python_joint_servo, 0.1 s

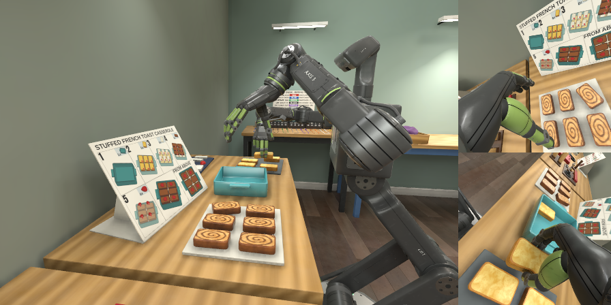R joints 86 58 -81 109 117 -71 -49, 397 -167 966, -1 -1 -100, -11 99 -1, 44, tips 15 16 124, 24 75 126, 6 75 125, -10 40 64, -22 39 58. L joints 108 82 -64 128 83 -109 63, 352 370 1139, 1 0 -100, -91 -42 -1, 96, tips 15 12 123, 21 -106 124, 4 -106 125, -13 -107 122, -28 -104 102. Torso joints 387. Base. Camera 209 1006 1247, 29 -93 -23, -95 -30 0
right.servo_j([1.495, 1.020, -1.417, 1.905, 2.033, -1.234, -0.852])
right.gripper.move(0.044)
right.move_thumb(0.015, 0.016, 0.124)
right.move_index(0.024, 0.075, 0.126)
right.move_middle(0.006, 0.075, 0.125)
right.move_ring(-0.010, 0.040, 0.064)
right.move_little(-0.022, 0.039, 0.058)
left.servo_j([1.887, 1.439, -1.120, 2.232, 1.450, -1.894, 1.100])
left.gripper.move(0.096)
left.move_thumb(0.015, 0.012, 0.123)
left.move_index(0.021, -0.106, 0.124)
left.move_middle(0.004, -0.106, 0.125)
left.move_ring(-0.013, -0.107, 0.122)
left.move_little(-0.028, -0.104, 0.102)
torso.move(0.387)
base.move(0.000, 0.000, 0.000)

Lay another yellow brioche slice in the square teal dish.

right.servo_j([1.501, 0.840, -1.420, 1.877, 1.978, -1.186, -0.741])
right.gripper.move(0.041)
right.move_thumb(0.015, 0.018, 0.124)
right.move_index(0.024, 0.074, 0.126)
right.move_middle(0.006, 0.073, 0.125)
left.servo_j([1.884, 1.444, -1.122, 2.236, 1.448, -1.888, 1.101])
torso.move(0.389)
